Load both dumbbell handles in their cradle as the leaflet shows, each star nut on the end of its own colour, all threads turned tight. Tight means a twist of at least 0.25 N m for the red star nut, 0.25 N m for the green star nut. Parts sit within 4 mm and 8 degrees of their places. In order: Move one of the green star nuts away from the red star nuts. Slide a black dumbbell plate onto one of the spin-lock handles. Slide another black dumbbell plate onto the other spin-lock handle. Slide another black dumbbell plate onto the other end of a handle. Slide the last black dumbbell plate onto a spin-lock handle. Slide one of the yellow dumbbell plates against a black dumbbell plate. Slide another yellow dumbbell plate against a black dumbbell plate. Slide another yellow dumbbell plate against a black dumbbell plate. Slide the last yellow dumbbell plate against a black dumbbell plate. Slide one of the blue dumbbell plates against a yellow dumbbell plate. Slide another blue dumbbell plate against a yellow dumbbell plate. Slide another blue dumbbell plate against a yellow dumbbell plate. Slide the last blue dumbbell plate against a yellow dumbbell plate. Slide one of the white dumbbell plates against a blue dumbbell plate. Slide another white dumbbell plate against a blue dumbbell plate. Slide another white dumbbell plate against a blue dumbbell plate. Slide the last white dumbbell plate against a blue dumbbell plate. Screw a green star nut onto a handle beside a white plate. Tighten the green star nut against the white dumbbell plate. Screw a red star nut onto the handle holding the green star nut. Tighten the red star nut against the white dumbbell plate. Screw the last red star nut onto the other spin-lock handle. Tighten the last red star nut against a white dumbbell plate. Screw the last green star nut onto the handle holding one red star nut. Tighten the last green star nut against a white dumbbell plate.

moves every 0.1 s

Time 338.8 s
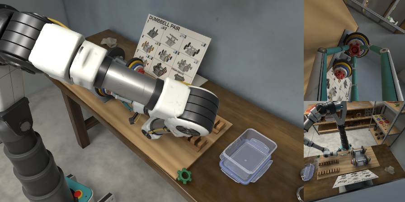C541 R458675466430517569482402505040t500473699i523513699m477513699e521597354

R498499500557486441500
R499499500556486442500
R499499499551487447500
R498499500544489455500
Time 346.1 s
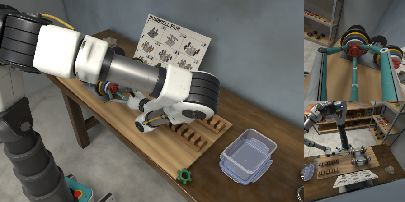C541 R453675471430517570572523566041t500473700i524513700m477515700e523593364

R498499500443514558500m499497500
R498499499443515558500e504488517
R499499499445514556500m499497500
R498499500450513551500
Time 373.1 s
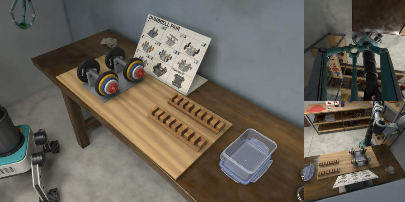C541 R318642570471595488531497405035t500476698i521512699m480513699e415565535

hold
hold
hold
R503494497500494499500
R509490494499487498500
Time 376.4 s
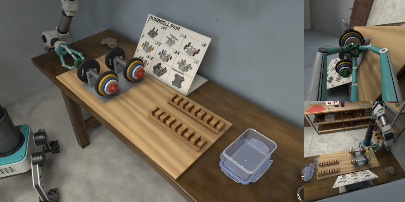C541 R397675527570514430509596528035t500476698i521512699m480513699e393591561

R508500491499499499500
R510500488
R510499488499500499500
R508499490
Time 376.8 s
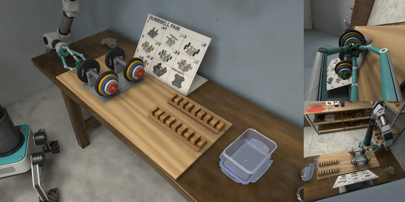C541 R400676524571512430510596527035t500476698i521512699m480513699e394591560

R506499492
R504499494
R503498495
R502499496m517492494
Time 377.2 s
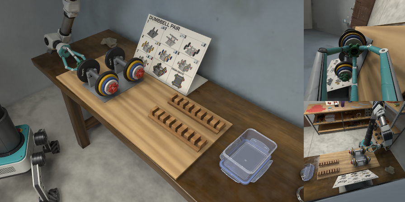C541 R402676523571512430510596526035t500476699i520513699m480512699e395591559

R502499496503500497500
R501499497517503483500
R501499497533506467500i485491495
R501499497546508454500
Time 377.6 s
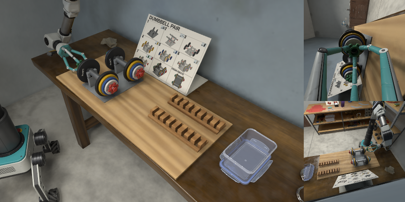C541 R402676523571512430529585544035t500476699i521512699m481513698e396591559

R501499497553509448500
R501499497555510446500
R501499497556510445500t500511497i483493495m514490496
R501499497556511445500e502499498
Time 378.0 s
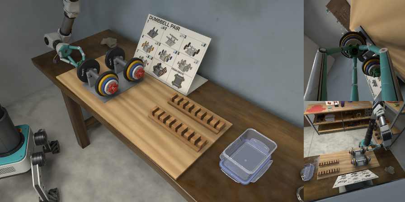C541 R402675523571512430567521572035t500476699i522511699m482513698e397591557

R501499497556511444500
R501499497556511444500
R501499497556511444500
R501499497556511444500i482494495m513489496
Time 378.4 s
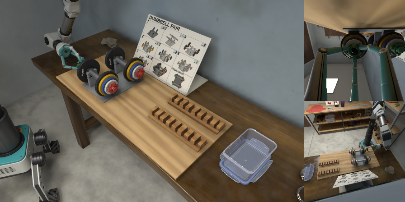C541 R402675523571513430562440552035t500476699i521511699m481513698e397591557

R501499497556511444500
R501500497556511444500
R501500497556511444500
R501500497556511444500
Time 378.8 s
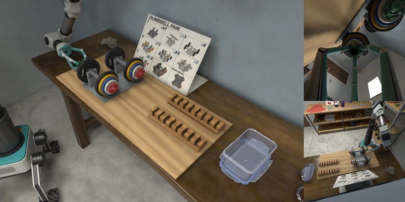C541 R402675522570513430514401496035t500476699i520512698m480513698e398592555

R501499497556511444500e502499498
R501499497555511444500
R501499498555511444500
R501500497556511444500i486493496m515489495
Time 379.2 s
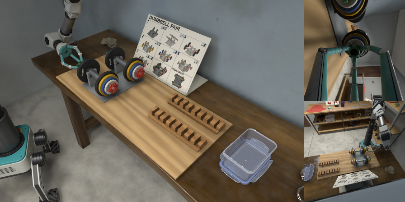C541 R403675522570513430457429444035t500476699i519513698m479512699e399592555

R500500498556511444500
R500499498556511444500
R501499498556511444500
R501499498555511445500i486491496m516489494e502499498
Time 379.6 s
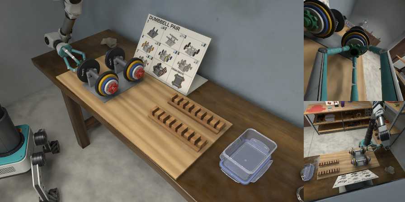C541 R403675522570514430429507430035t500476698i519513698m479513699e399592554

R501499498555511445500
R500499498555511445500
R500499498553511447500e501499499
R499499500539508461500
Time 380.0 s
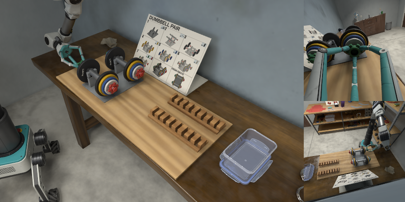C541 R403675522570514430449577463035t500477698i520513699m480513699e400592553

R497499501523505477500
R497499502
hold
R497499501
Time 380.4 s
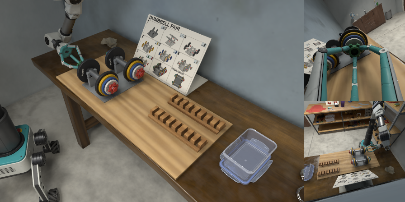C541 R403675522570513430459588475035t500477698i521512699m480513699e399593554

hold
hold
R492499506t500508498i488493496m511490496e495499508
R487500511498500504500t500503500i496498499m504497499e491499512
R487500511484497518500t500499500i501500500m500501500e490500513
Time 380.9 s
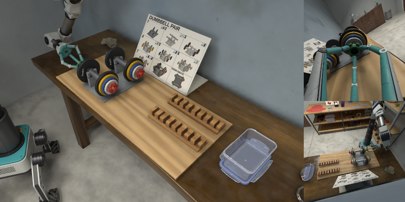C541 R401676524570514430458587475035t500475699i521512699m481512699e398592555

R490499509468494534500i501501500m500501500e493499509
R496499502455491547500i502501500e497498505
R499499500449490553500i502501500m497501500
R499499499447489555500t500499501m497500500
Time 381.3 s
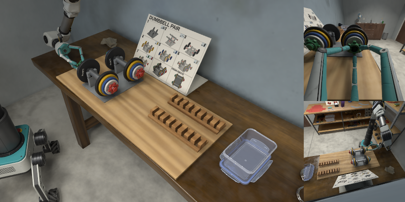C541 R399676525570514430431538439038t500475698i522513699m479514699e396592558

R499499499446489555500t500498501
R499499499446489555500i501500501
R499499499446489556500
R499499499446489556500
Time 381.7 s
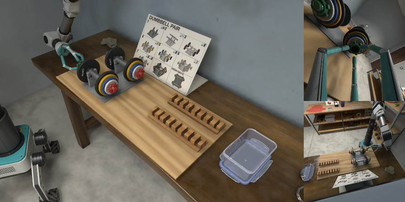C541 R399676525570514430440457432040t500474699i524513700m477513699e396592558

R499498499446489556500
R499498498446489556500e498498503
R499499499446489556500
R500499499446489556500
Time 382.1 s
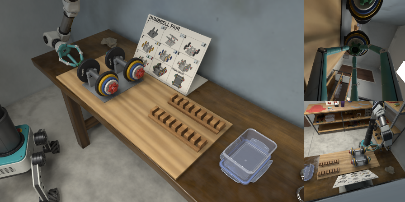C541 R399676525570514430491404472040t500474699i524513700m477513699e396592559

R500499499446489556500
R500499499446489556500
R499499499446489556500
R499499499446489556500e497498504
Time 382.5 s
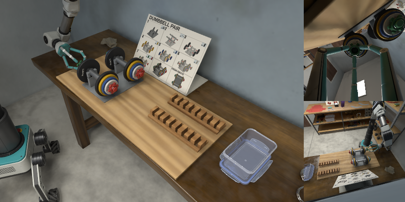C541 R399676525570514430547417531040t500474699i524513700m477513699e395591559

R499499499445489556500
R499498499445489556500
R499498498445489556500
R499499498446489556500
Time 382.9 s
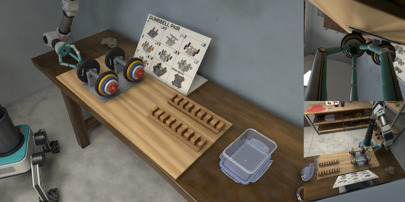C541 R399676525570513430571488569040t500474699i524513700m477513699e394591560

R499499498446489556500
R499499499446489556500
R500499499448489554500
R500499499457491544500
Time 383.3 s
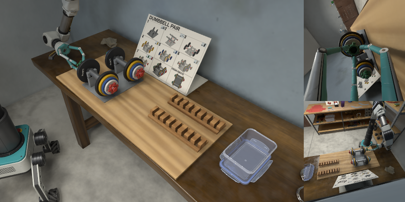C541 R399676525570514430546565560040t500474699i524513700m477513699e395591560

R501499498468494532500
R506499492481496519500
R511499487493499507500
R511499486513503486500e506497495
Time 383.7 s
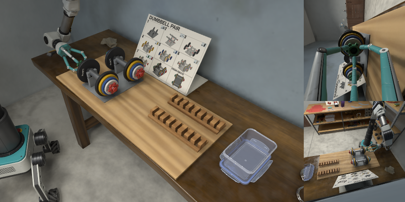C541 R402676523570514430529584546041t500473699i524513700m477513699e396590559

R507499490532507467500
R503499495546509453500
R501499497553510446500
R500499498555511444500
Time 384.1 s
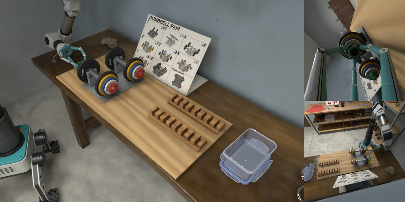C541 R403676522570514430563532570041t500473699i524513700m477513699e397590558

R500499498556511443500
R500499499556511443500t500500501
R500499498556511442500e500502499
R500499498556511442500
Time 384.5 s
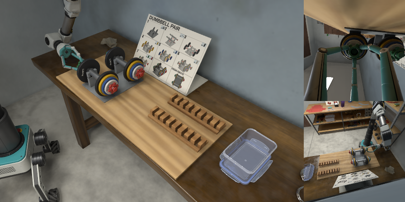C541 R403676521570513430565449556041t500473700i524513700m477514699e397590557

R499499499557511442500m499499501
R499499499557511443500
R500499499556511443500t500501499
R500499498556511443500
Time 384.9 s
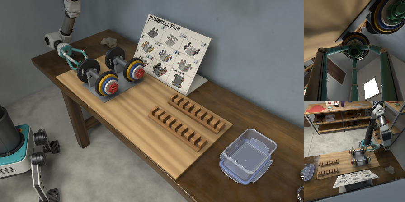C541 R403676521570514430520402501042t500473700i524513700m477515700e398591556

R500499498556511442500e501500499
R499499499556511442500
R499499499556511442500m500497499
R500499499556511443500
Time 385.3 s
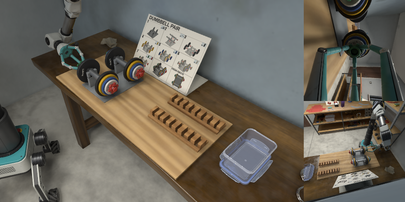C541 R403676521570513430460426446041t500473699i524513700m477514700e398591556

R500499498556511443500
R500499498556511443500i499501499
R500499498556511443500m500497499
R500499498557512442500i498501499e501499499
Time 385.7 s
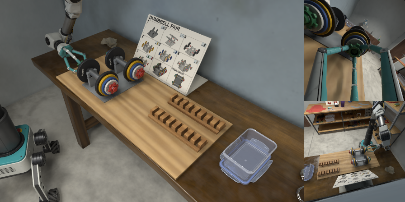C541 R404676521570514430429502429041t500473699i524513699m476513699e399591555

R499498499557512442500i498501500
R499499499557512442500m500498500
R499499499554511445500
R500499498544509454500t500499500i498501500
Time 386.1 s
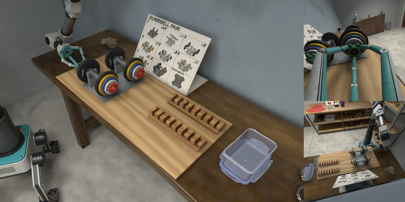C541 R404676521570514430448577463041t500473699i524513699m476512699e400591554

R500499498532507467500m501499500
R500499499519504480500i498502500
Rt500501500
Rm501500500
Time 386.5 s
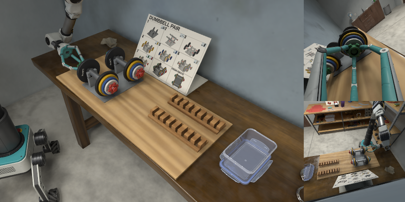C541 R404676521570514430466593484041t500473699i523514700m477512699e400592554

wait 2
Rm500500501
R498499500t500499500i500502500m498501500
R492499506
R487499511498499503500t500501500i498501500m500501500
